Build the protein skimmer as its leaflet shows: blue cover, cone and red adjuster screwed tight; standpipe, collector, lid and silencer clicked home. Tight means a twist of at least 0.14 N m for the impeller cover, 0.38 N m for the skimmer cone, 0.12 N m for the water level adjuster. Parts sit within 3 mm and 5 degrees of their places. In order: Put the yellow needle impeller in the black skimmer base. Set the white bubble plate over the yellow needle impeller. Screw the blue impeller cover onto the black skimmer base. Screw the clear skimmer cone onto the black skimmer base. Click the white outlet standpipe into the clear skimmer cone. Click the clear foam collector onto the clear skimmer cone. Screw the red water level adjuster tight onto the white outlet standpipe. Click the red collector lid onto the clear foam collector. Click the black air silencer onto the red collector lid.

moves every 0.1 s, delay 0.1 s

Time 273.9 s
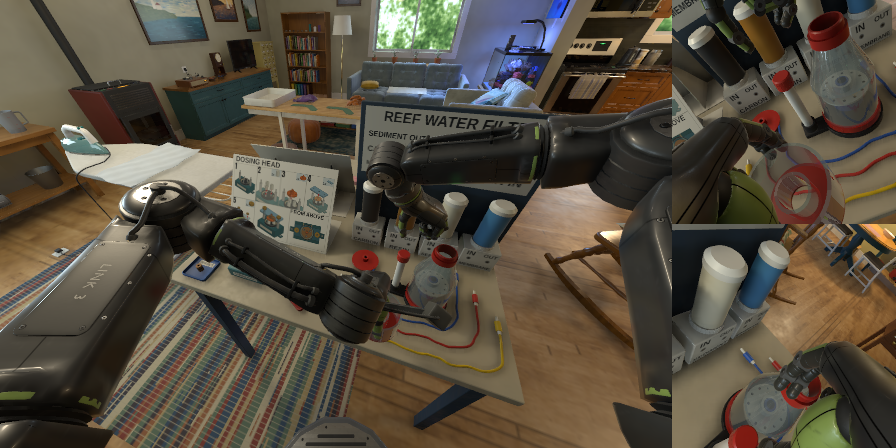C541 R548590349499599510600500504046t515517624i524577625m506577625r490540566l478539559e578522306 L521610307516599496475500403084t515501624i524402626m506402625r490457556l478458551e435550315 E500542

R545469502518489501500e563492454
R552491503518489502500e569514451
R554514504517490503500e568533450 L500500502
R550531504516490503500e563552450 L503493505500502500500
R544541503515491503500e554559448 L507485508500505500500
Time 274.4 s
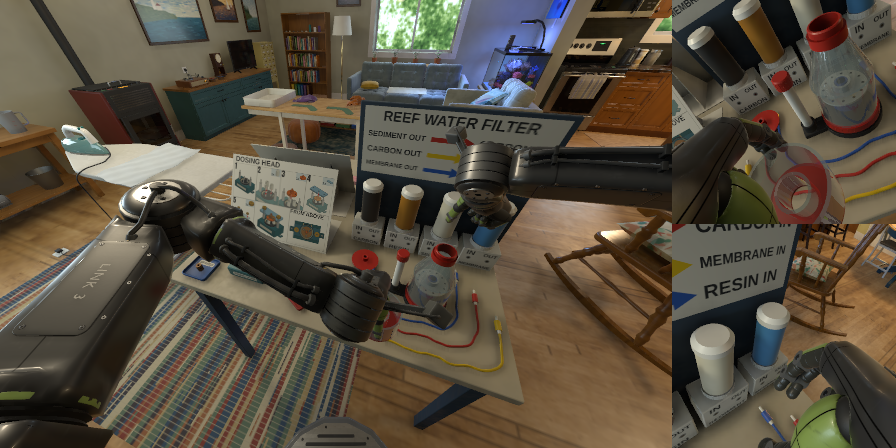C541 R573583351489591540597501524046t515517624i524577625m506577625r490540566l478539559e607522285 L521609308516599496475500403084t515501624i524402626m506402625r490457556l478458551e434550316 E500542

R539549502515491504500e542558446 L515473513500509499500
R533553502515491504500e531552447 L522463518499512499500
R529556502515492504500 L529459523499514500500
R525559501515492505500 L533460525500515500500
R522559501514491505500 L536461528500515500500
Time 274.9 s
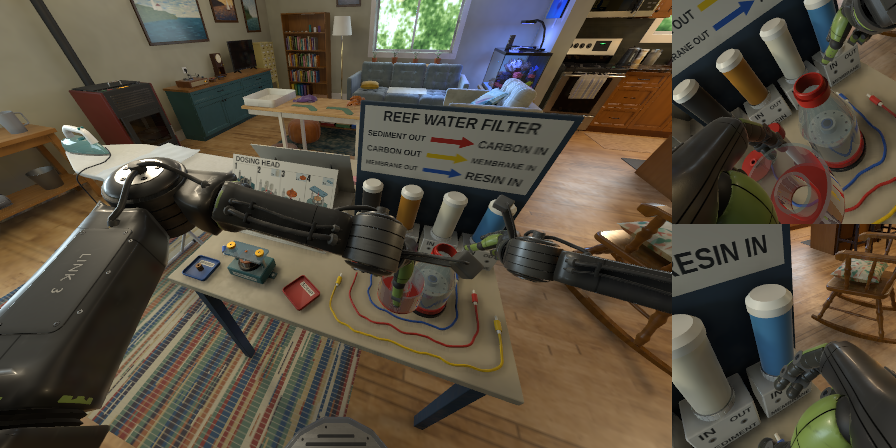C541 R591609353473575560591501540046t515517624i524577625m506577625r490540566l478539559e626548264 L533592317515599492456500410084t515501624i524402626m506402625r490457556l478458551e435542315 E500542

R519556501512491505500e504523481 L536466528500515499500e535485497
R512539501508494503500e502522484 L531475524501512499500
R507522500504497502500e502517484 L524483519501509499500
R502512501502499501500e501515486 L519487516500508499500e529488494
R502510501502499501500e501514487 L520488517500508499500e532488493
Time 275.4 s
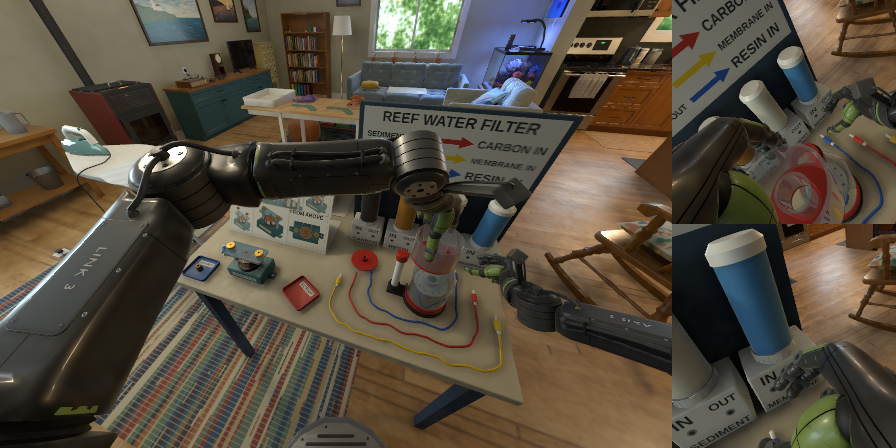C541 R597630353460562567586500551046t515517624i524577625m506577625r490540566l478539559e627560256 L550578329513599489436500423084t515501624i524402626m506402625r490457556l478458551e447536314 E500542

R501506501e501507490 L528494522501510500500e542500492
R501503501 L534502526501511500500e552512491
L523512519500507500500e538513492
R499501502 L508517508500503499500e520509496
L498511502
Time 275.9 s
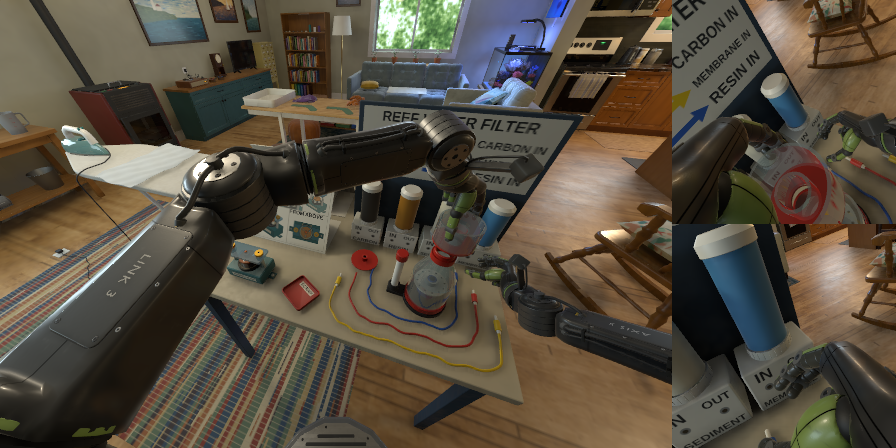C541 R598632353459561568586500552046t515517624i524577625m506577625r490540566l478539559e627564253 L564578338511599487425499434084t515501624i524402626m506402625r490457556l478458551e462538312 E500542

hold
L497501501
hold
hold
hold
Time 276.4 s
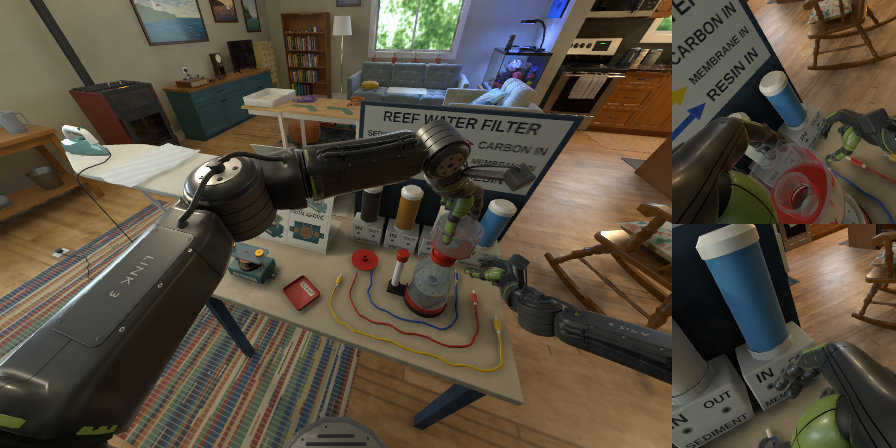C541 R598632353459561568586500552046t515517624i524577625m506577625r490540566l478539559e627564254 L564580338512599487425500434084t515501624i524402626m506402625r490457556l478458551e463539312 E500542

Rt500499500i499502500m500499500
Rt500493501i498509502m499491497
Rt500483501i495518501m499474480
Rt501476499i495524499m500468460
Rt501478498i494519497m500478459
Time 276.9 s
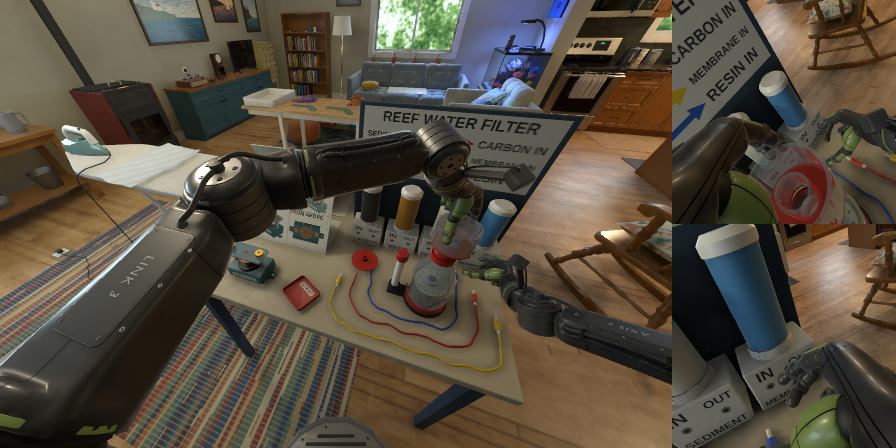C541 R598632353459561568586500552054t515506626i521590627m505559614r490540566l478539559e627564254 L564580338512599487425500434084t515501624i524402626m506402625r490457556l478458551e462539312 E500542

Ri495511497m501492470
Rm501499487
Rm500499494
hold
L498502502t501475500i498513502m500512500r500500501l500501501
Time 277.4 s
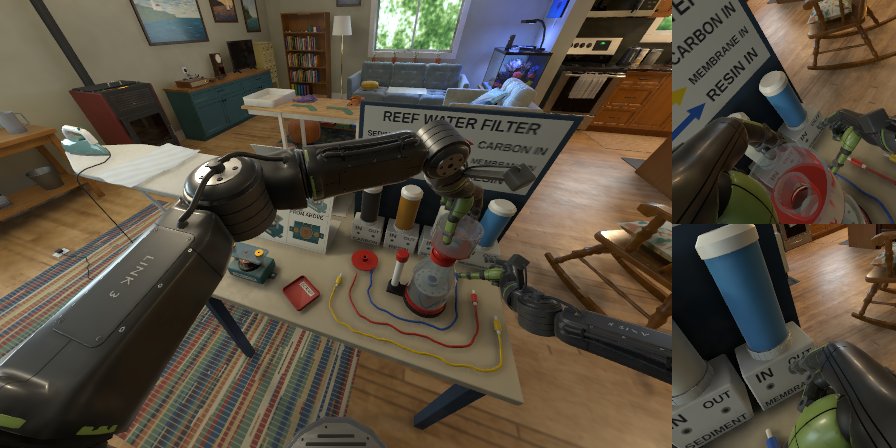C541 R598632353459561568586500552071t515488623i515606624m506544575r490540566l478539559e627564254 L564580338512599487425500434084t515501624i524402626m506402625r490457556l478458551e462539312 E500542

Rm500500499 L497506504t502461496i498521501m500519499
L497509505t502458495i498522501m500520498
L497510503t502458495i498522501r500499499
L498510502l501499499
L498509501m500520499
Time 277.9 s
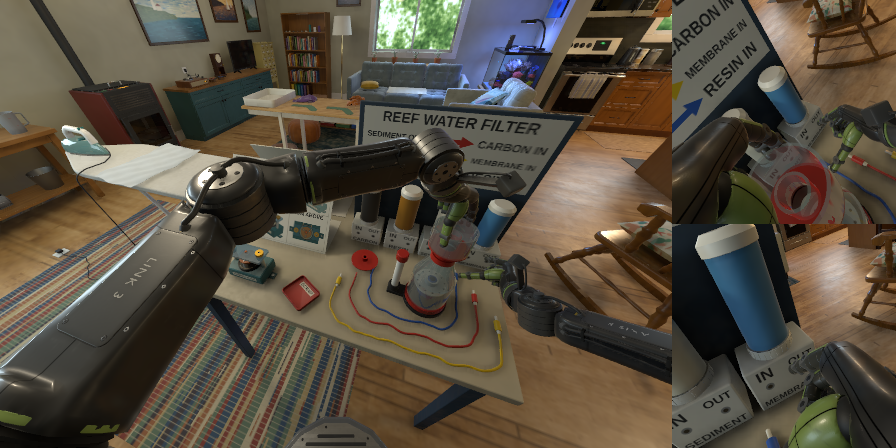C541 R598632353459561568586500552071t516488623i515606624m506544574r490540566l478539559e627564254 L563584339512599487425500434082t515500624i523403626m506403625r490457556l478459552e462541312 E500542

L499506501
L499503501
hold
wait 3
L498500500
hold
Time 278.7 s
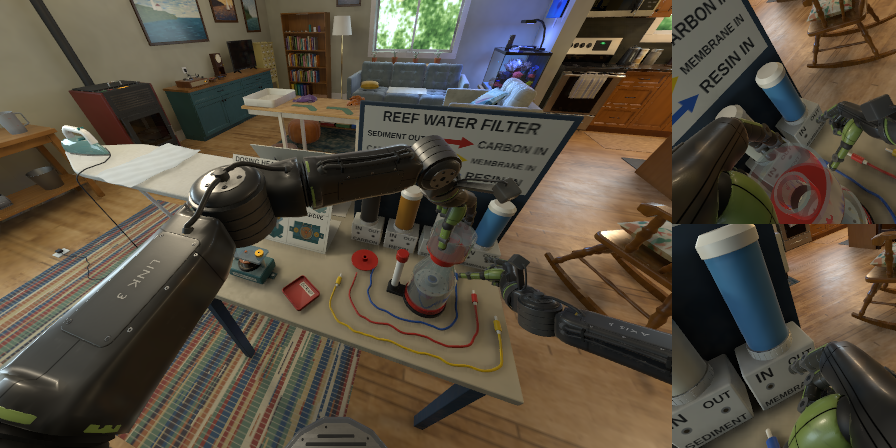C541 R598632353459561568586500552071t516488623i515606624m506544574r490540566l478539559e627564254 L564586340512599487425500434082t515500624i523403626m506403625r490457556l478458551e462543313 E500542

hold
L499502500
L499504500
L499506500
L498507500
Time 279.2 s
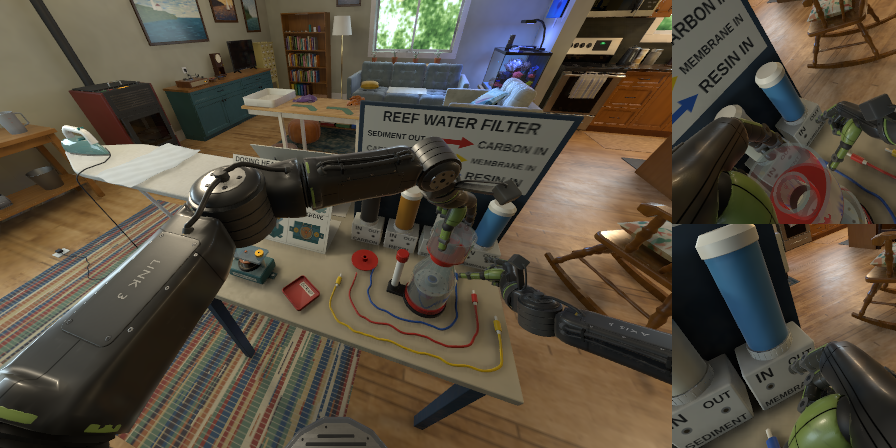C541 R598632353459561568586500552071t516488623i515606624m506544574r490540566l478539559e627564254 L564586339512599488425501434082t515500624i523403626m506403625r490457556l478458551e462543313 E500542

L499509500
L499510500
hold
hold
L498506500
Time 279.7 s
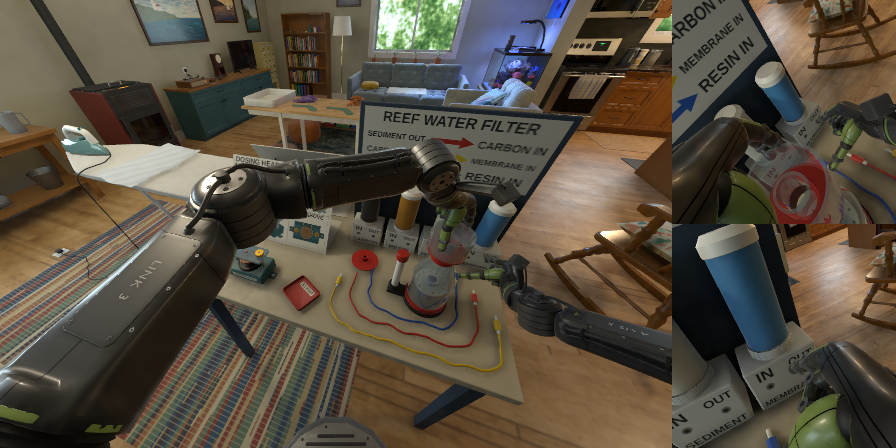C541 R598632353459561568586500552071t516488623i515606624m506544574r490540566l478539559e628564254 L564587340512598488425501434082t515500624i523403625m506403625r490457556l478458551e462543313 E500542

L498502500
L498499500
L498496500
L498496500500500500500
hold
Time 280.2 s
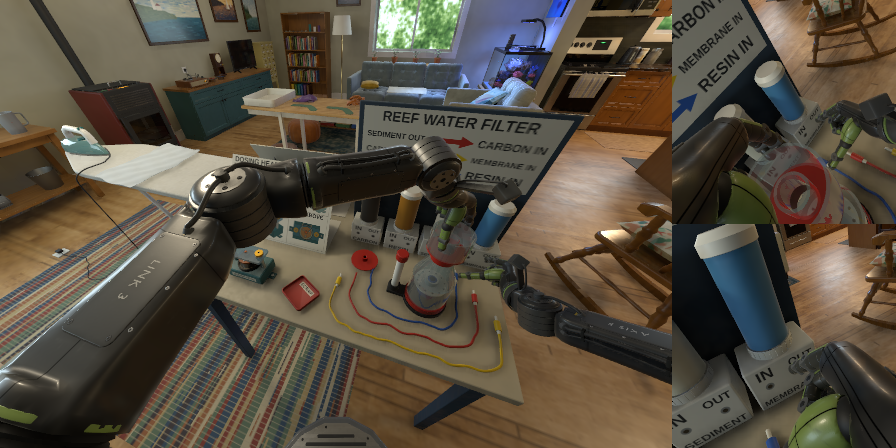C541 R598632353459561568586500552071t516488623i515606624m506544574r490540566l478539559e627564253 L563586339511599487425500434082t515500624i523403625m505402625r490457556l478458551e462543312 E500542

hold
Lt501479500i500512502m501511500
Lt501500500i500501500m500501500
Lt500502500i500498500m500498500
Lt500504500i499498500m500496500
Lt500507500i500496500m500495500r500501502l500501501
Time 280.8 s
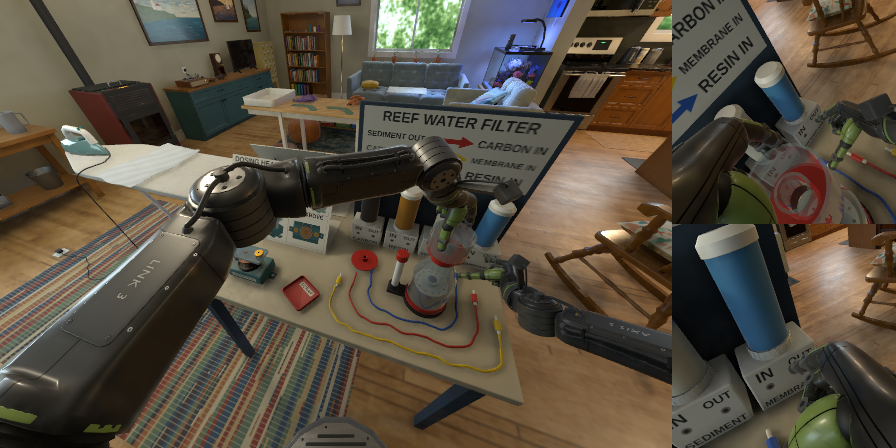C541 R598632353459561568586500552071t516488623i515606624m506544574r490540566l478539559e627564253 L563586339511599487425500434086t515502624i523401625m506401625r490457556l478458551e462543312 E500542

Li500496500m500495500r500500504l501503503
Lt501503500i500497499m501499500r500501504l500501504
Li500501500m501503500r500503504l500501503
L498498501t500501500i500499500m501501500r500503504l500501506
L497490502r500502504
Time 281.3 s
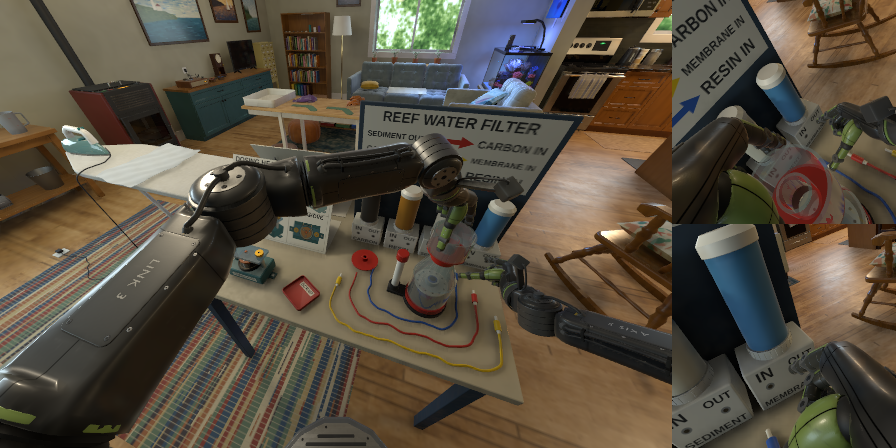C541 R598632353459561568586500552071t516488623i515606624m506544574r490540566l478539559e627564254 L564585339511599487425500434096t515508624i523398625m506397626r490458560l478460554e462542313 E500542

L496480503t500504499i501495498m500496500r500501503
L495470503r500500502e511479493
L495469504i500497499r500500502e511474491
L496475504i500497499e512477491
L498486502r500499501
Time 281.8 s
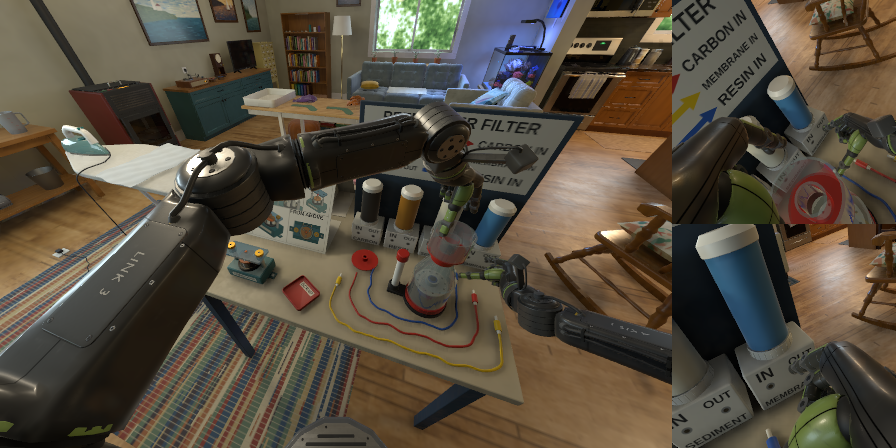C541 R598632353459561568586500552071t516488623i515606624m506544574r490540566l478539559e627564254 L562573341511599488425500434096t515512623i524397625m507394626r490460565l479461559e462535311 E500542

L498494502
hold
hold
hold
Lm500501500
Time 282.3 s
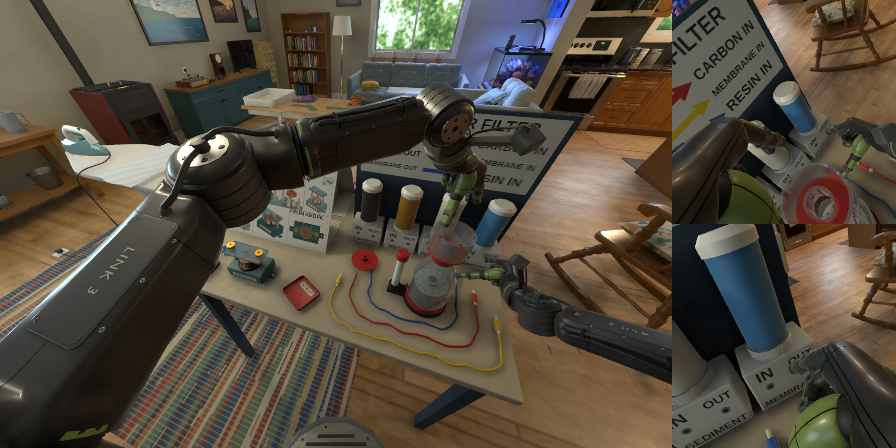C541 R598632353459561568586500552071t516488623i515606624m506544574r490540566l478539559e627564254 L562569341511599487425500434096t515512623i524396625m507394626r490460566l479461559e462532311 E500542

Li498498499m499515500
Li495498499m498545486
Li493499499m499557462
Li494498499m500543454
Lm501519467
hold
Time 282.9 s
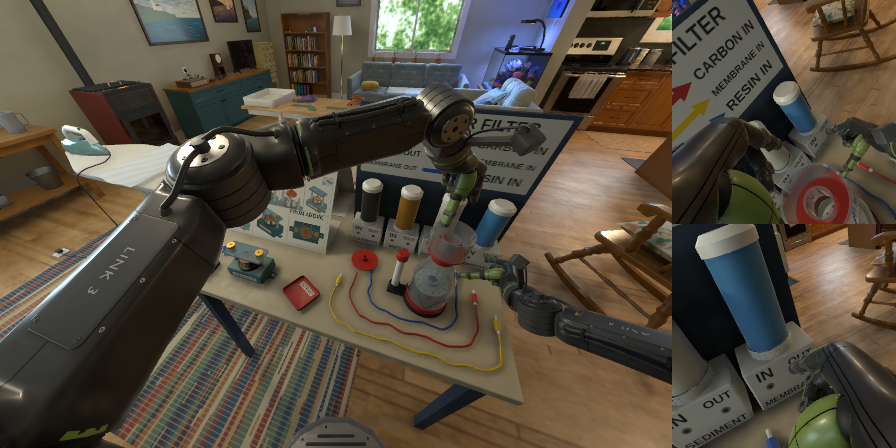C541 R598632353459561568586500552071t516488623i515606624m506544574r490540566l478539559e627564254 L562569341511599487425500434073t515512623i517396625m505452592r490460566l479461559e462532311 E500542

Lm501502493
hold
R498498501498499500500 L495503503499498499500t500497501i500503501
R498495501496495501500 L488506507499496498500t500488503i500512503m500500497r500500498l500500499
R497492500494492503500 L482509511498494497500t500496501i500504501m500500499r499500500l500500501
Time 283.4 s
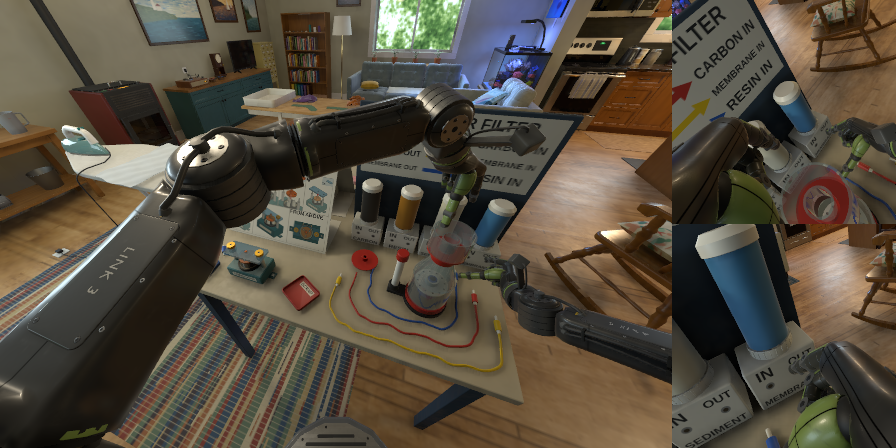C541 R598631353459562567585501552071t516488623i515606624m506544574r490540566l478539559e627564254 L561569341512598487426500433071t515512623i515395624m506457575r490460566l479461559e461532311 E500542

R498491499493490503500 L479512513497492497500t500493502i500506502l501500500
R497490500492489503500 L479514513497492497500t500502499i500497499r500500501l500500501
R498489500492488503500 L479514513497492496500
R497489500493488504500 L480513513497492496500i500499500
R497489499496489503500 L483514511498493497500t500492502i500509502m500500499r500500499l501500499
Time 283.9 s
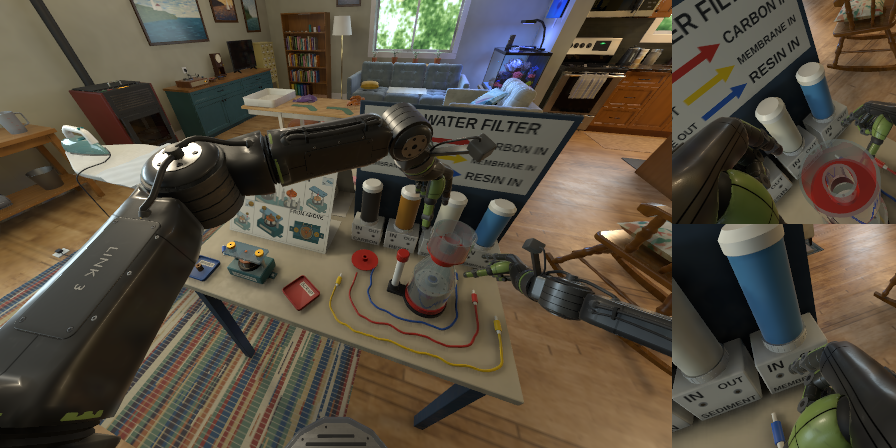C541 R597627351444567549574513566072t516488623i515606624m506544574r490540566l478539559e629558250 L552575347520597485436501423061t515505625i516401626m506457574r490460566l478461560e450536314 E500542

R495491498498489502500 L486515509498493497500t500498501i500503501m500499500r500500501l501500500
R495492498498489501500 L487515508499493497500t500491501i500509501m500500499r500500499l500500499e498501501
R493492498498488501500 L486515509499494497500t500485501i500514501m500500497r500500497l500500497e498501501
R493491499499488501500 L486514509498494497500t501475500i501525500l501500497
R493490499499488501500 L485516509498493497500t500505498i500494498m500500502r500500501l500500501
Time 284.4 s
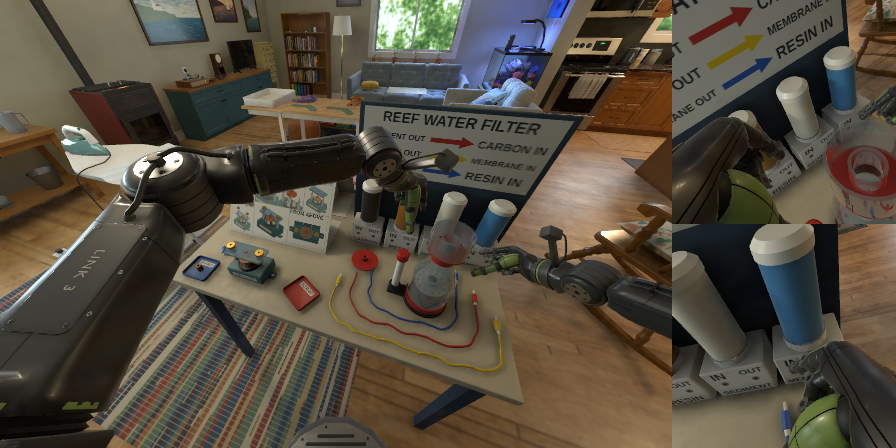C541 R595621350433566533558520579072t516488623i515606624m506544574r490540566l478539559e629555248 L545583352527595485446502416048t515497626i516411627m506457573r490460565l479461559e442539315 E500542

R492487498501486501500 L483519510498492496500t500504499i500495499m500500502r500500502l500500501
R491486497502483501500 L482523511498491495500t499507498i499492498m500500503l500500502
R492485497503483501500 L481525512498490495500t499509499i499492499r500500501l500500501
R492482497504481501500 L479528513498489495500t500506499i500494499
R491477495506474501500 L473537517497486493500
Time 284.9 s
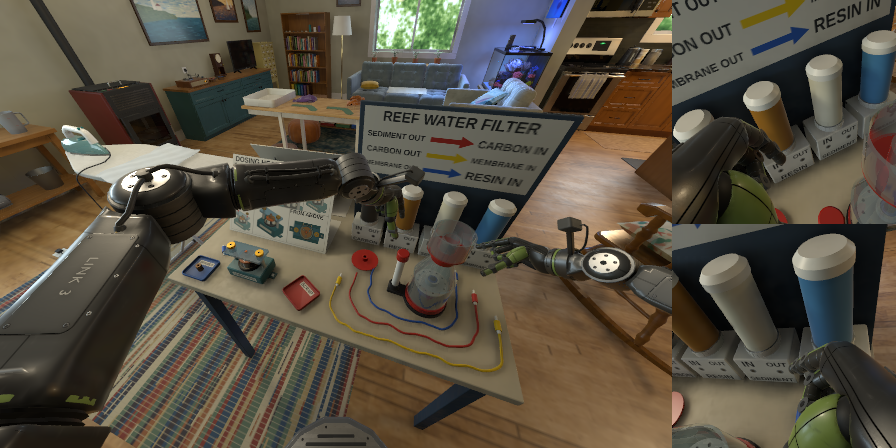C541 R593614348425564515534518592072t516488623i515606624m506544574r490540566l478539559e629555248 L536593356537592487461502408044t515494625i515413626m506457574r490460565l479461559e434546315 E500542

R488472495508469501500e499501502 L467545520497482491500t500499500e483527498
R488472495510469499500e498501513 L464548521497481490500t500487501i500511501m500500498r500500499l500500499
R489475495509472498500 L463548520497481490500t500495500i500505500m500499500r500500501l501500500
R492482497507480498500 L463547520498481490500m500500501
R495491498504488499500 L465547521499481491500t500500499i500501499m500500501r500500501
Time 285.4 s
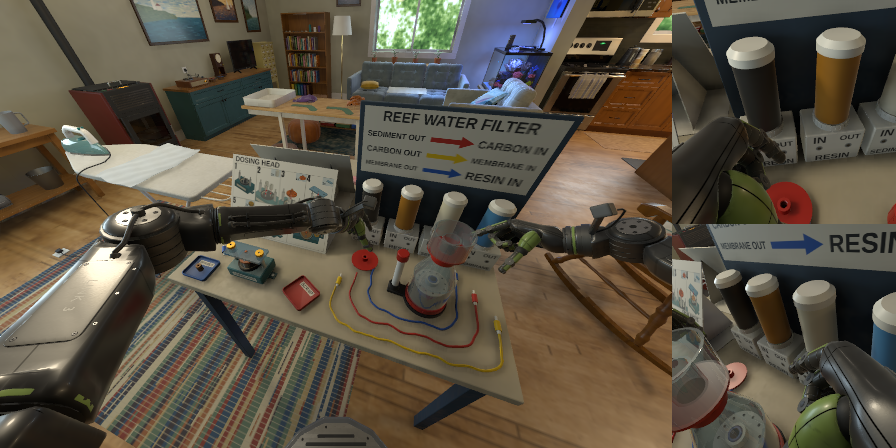C541 R589600343425565485484504599072t516488623i515606624m506544574r490540566l478539559e628556254 L520616366554584497492501400041t515491625i515415626m506456573r490460565l478461559e421562313 E500542

R498496499502494500500 L472545520500483492500
L482542517501486493500t500487499i500513499m500500498r500500498l500499499
L496530511501492496500t500498500i500503500m499500500r499500500l499500500e514524495
L506518505i500499500m500500501
L506508502m500500501r500500501l500500501
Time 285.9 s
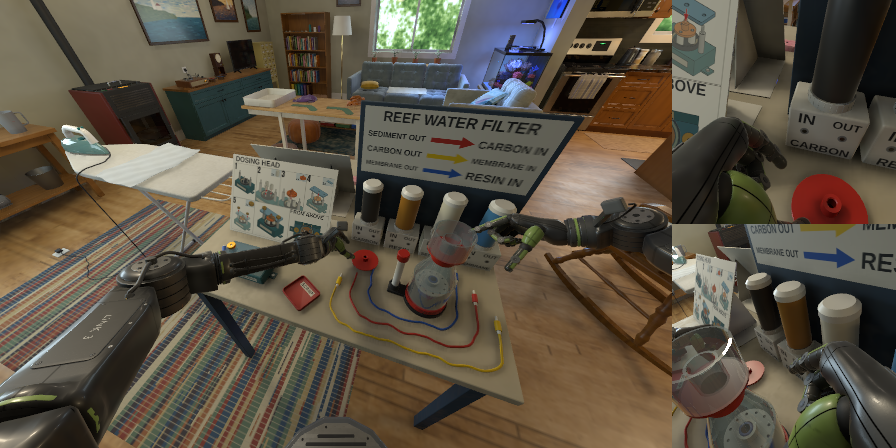C541 R589598342428566479472500596072t516488623i515606624m506544574r490540566l478539559e628556256 L509637375563576512520500402031t515485624i515422625m506456573r490460565l479461559e419582306 E500542

Lt500503500
hold
hold
hold
hold
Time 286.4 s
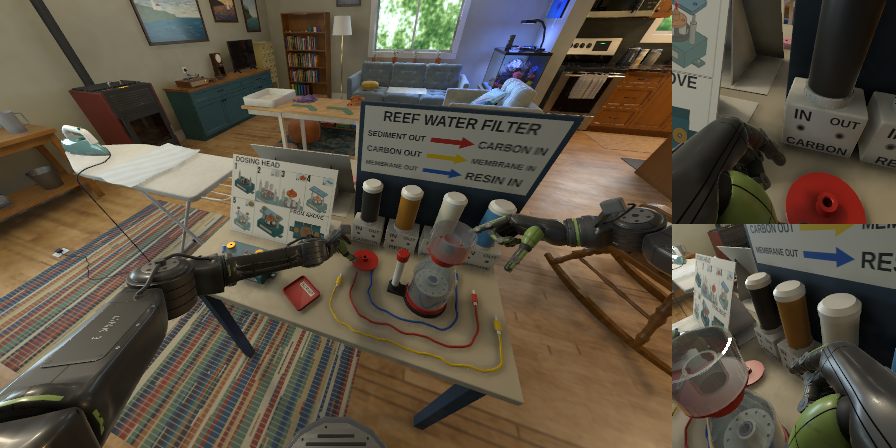C541 R588598342428566479473500596072t516488623i515606624m506544574r490540566l478539559e628556256 L511639375563576513520500402039t515490624i515417625m506456574r490460566l479461560e421583306 E500542

L500502502
hold
hold
L505504500t500497500i500502500
L511508500t500495500i500505500r500500499
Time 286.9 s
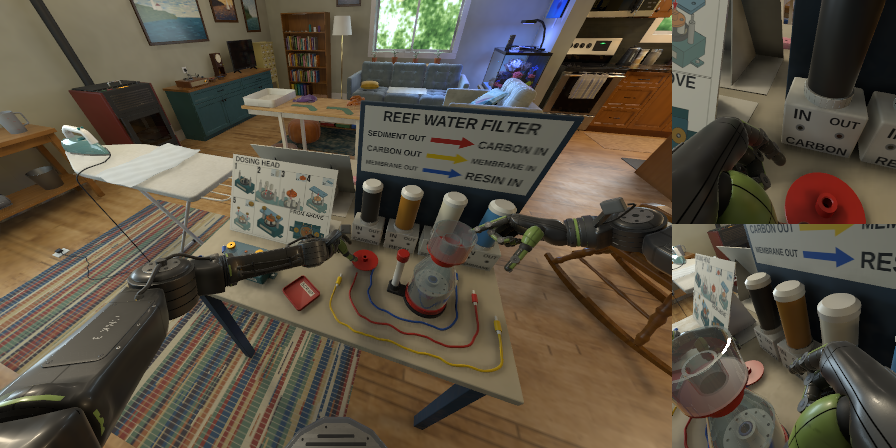C541 R588598342428566479473500596072t516488623i515606624m506544574r490540566l478539559e628556256 L511640375563577513520500402039t515490624i515417625m506456574r490460566l479461560e421583306 E500542

L515511499t500495500r499500500
L517512499t500494500i500505500m500500499r500500499l500500499
L516513500t500497500i500502500m500500499r500500501l501500500
L513515501t500495500i500506500r500500499l500500499
L510513502t500501500i499500500m500500501r500500501l500500501
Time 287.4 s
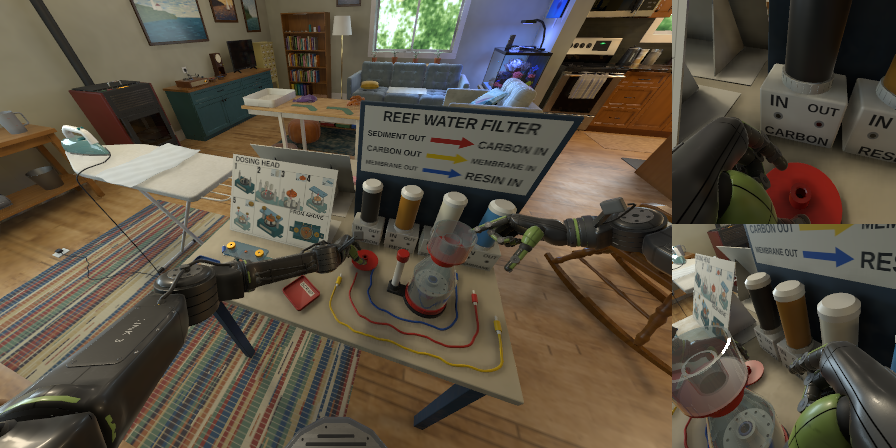C541 R588598342428566479473500596072t516488623i515606624m506544574r490540566l478539559e628556256 L520645375563576513520500402029t515484624i515423625m506456574r490460566l479461559e429588306 E500542

L507510503t500501500m500500501
L503506502i500498500
hold
L499502501
Lt500495500i500505500
hold
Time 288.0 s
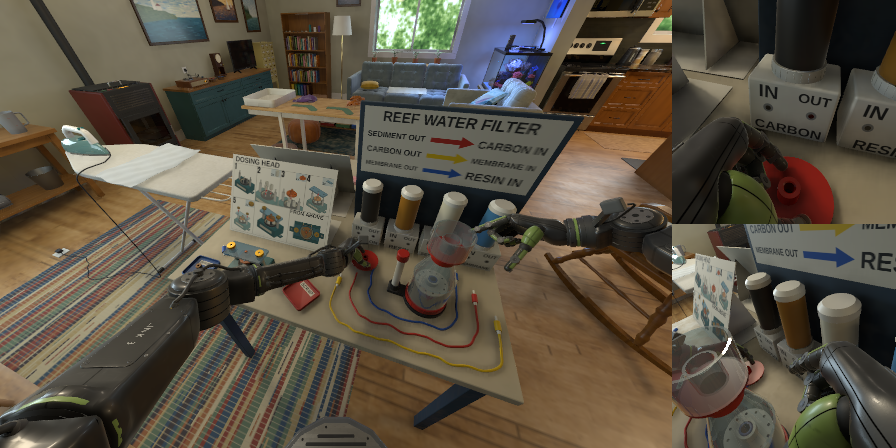C541 R588598342428566480473500596072t516488623i515606624m506544574r490540566l478539559e628556256 L523649375563576513520500402029t516484624i515423625m506456574r490460567l478461560e434590306 E500542

Li500505500
R498501502 Lt499496500i500505500
Lt499496500i500505500
Lt499496500i500505500
Lt499495500i500505500
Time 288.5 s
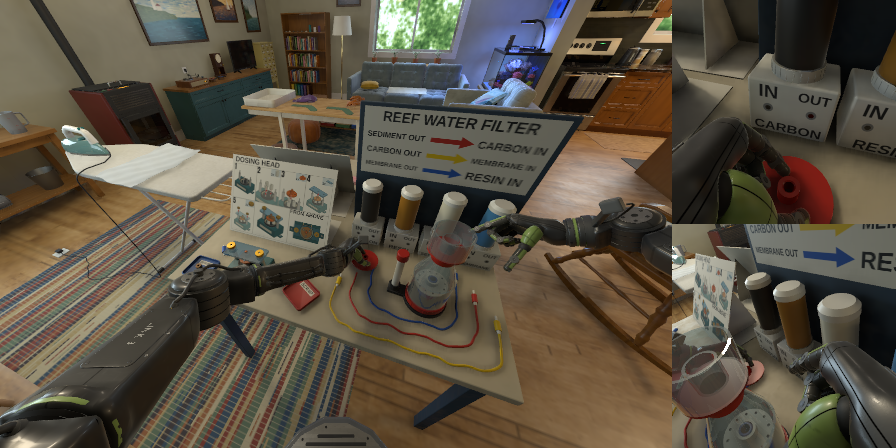C541 R588598342428566479473500596072t516488623i515606624m506544574r490540566l478539559e628556257 L523649375563576513520500402020t516479625i515431625m506456574r490460567l478461560e434590306 E500542

Lt499495500i500505500
Lt499495500i500505500
Lt499494500i500505500
Lt499494500i499500500
Lt499494500
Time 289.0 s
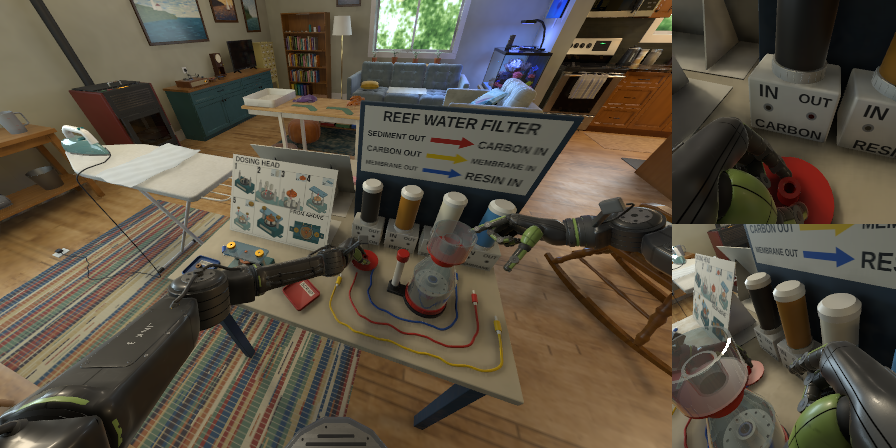C541 R588598342428566479473500596072t516488623i515606624m506544574r490540566l478539559e628556257 L523649375563576513520500402011t516473625i515436626m506456574r490460567l478461560e434590306 E500542

Lt499494499i500499499
Lt499494499
Li501506499r500500499l501500499
Lt500489497i502514497m500500497r500500497l501500498
Lt500482494i503521494l501500497
Lt500483494i503519494m500500497r500500497
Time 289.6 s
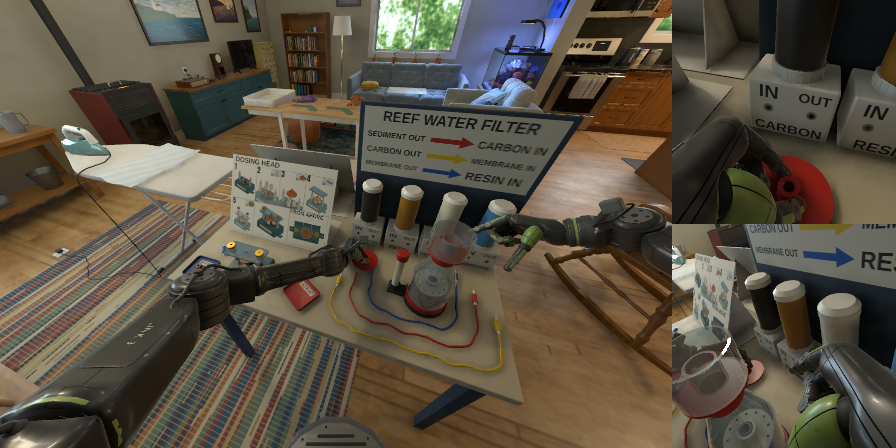C541 R588598342428566480473500596072t516488623i515606624m506544574r490540566l478539559e628556256 L523649375563576513520500402006t517468625i515437626m506456572r490460564l479461558e434590306 E500542

Lt500489496i502512496m500500497r500500497l501500497
Lt499492497i501510497m500500497r500500497
Lm500500497r500500497l500500498
Lm500500497r500500497l500500498
Lt500490498m500500497l500500498
L499500501m500500497r500499497l500499498
L499494501e502493504
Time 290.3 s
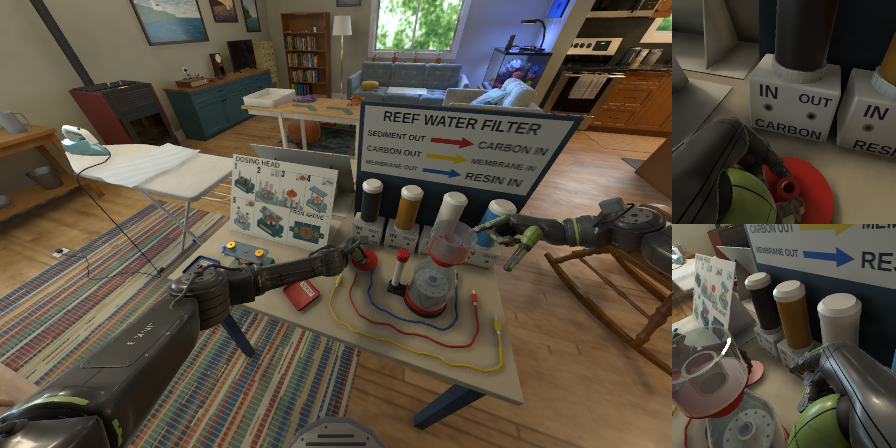C541 R588598342428566479473500596072t516488623i515606624m506544574r490540566l478539559e628556256 L523649375563576513520500402007t516468624i515437625m506456567r490460559l479461554e434590306 E500542

L499488502m500500497l500499498
L499485502t501489497r499499499
L500485501m500499498l500499499
L500491501t501487496i502512496r500499499l500499499
L499498501t501485495i502514495r500499499
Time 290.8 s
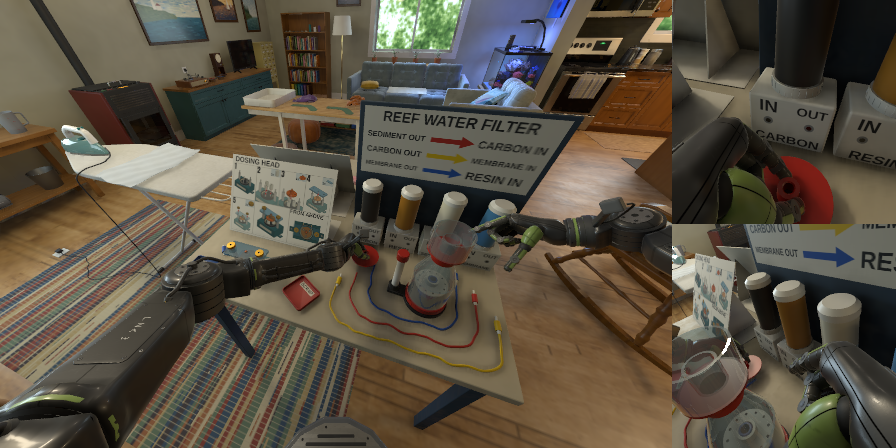C541 R588598342428566479473500596072t516488623i515606624m506544574r490540566l478539559e628556256 L523642375563577513520500402007t516468625i515437625m507456563r490459557l478459552e432586307 E500542

Lt502483495i503516495
Lt502482494i503518494r500498499
L499499501t502480493i503520493
L500492500500501500500
L502482499500503500500
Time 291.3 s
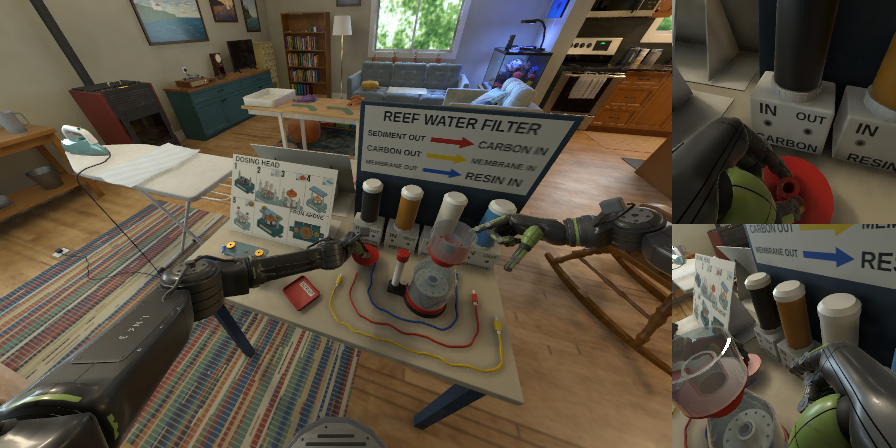C541 R588598342428566479473500596072t516488623i515606624m506544574r490540566l478539559e628556256 L523641375563576513520500402007t516468624i515437625m507455563r490457556l478458551e432586307 E500542

L504465497500505500500e497477510
L506451495499506500500e496467512
L507444494499508500500e497462512
L508441495499508500500e499462510
L508441494499508500500e502461509
